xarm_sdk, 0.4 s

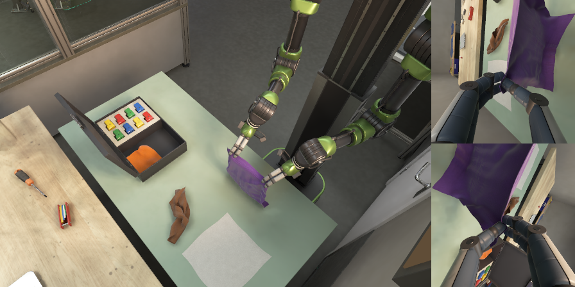R 509 -109 1054, 76 9 -64, 54 46 70, 0, tips 0 -4 147, 12 7 148, -12 7 148. L 510 80 1053, 73 -30 -62, -65 1 -76, 0, tips 0 6 145, 12 -6 147, -12 -6 147. Base. Camera 1023 285 2084, -40 -39 -83, -73 68 3
right.set_servo_cartesian([508.7, -109.2, 1054.0, 132.4, 17.6, 112.3])
right.set_gripper_position(0)
right.move_thumb(0.0, -4.0, 146.6)
right.move_index(11.5, 6.5, 148.0)
right.move_middle(-11.5, 6.7, 147.8)
left.set_servo_cartesian([510.1, 80.0, 1053.2, -128.9, -11.0, -103.9])
left.set_gripper_position(0)
left.move_thumb(0.0, 5.7, 145.5)
left.move_index(11.5, -5.5, 147.1)
left.move_middle(-11.5, -6.1, 147.0)
base.move(0.0, 0.0, 0.0)

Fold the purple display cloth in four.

right.set_servo_cartesian([541.5, -110.0, 1027.7, 133.4, 16.9, 112.6])
right.move_thumb(0.0, 4.5, 142.9)
right.move_index(11.5, -1.0, 144.4)
right.move_middle(-11.5, -0.4, 144.9)
left.set_servo_cartesian([543.4, 79.3, 1027.0, -130.1, -10.2, -102.4])
left.move_thumb(0.0, -1.8, 142.0)
left.move_index(11.5, 0.1, 144.3)
left.move_middle(-11.5, 0.4, 144.4)
base.move(0.0, 0.2, 0.0)
